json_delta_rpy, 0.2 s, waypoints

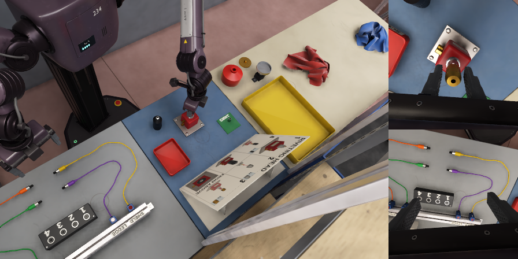R 328 -394 300, 0 0 -100, 0 100 0, 110. L 512 102 116, 0 1 -100, -24 97 1, 35. Base. Camera 745 -398 1061, -16 41 -90, 79 60 13

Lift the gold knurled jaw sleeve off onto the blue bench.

{"right": {"position": {"x": -0.1, "y": 0.0, "z": 0.0}, "rotation": {"roll": -0.1, "pitch": -0.1, "yaw": 0.0}}, "left": {"position": {"x": 0.0, "y": -0.2, "z": 0.1}, "grip": 0.00}, "base": {"forward": -0.1, "left": -0.1, "turn_left": 0.0}}
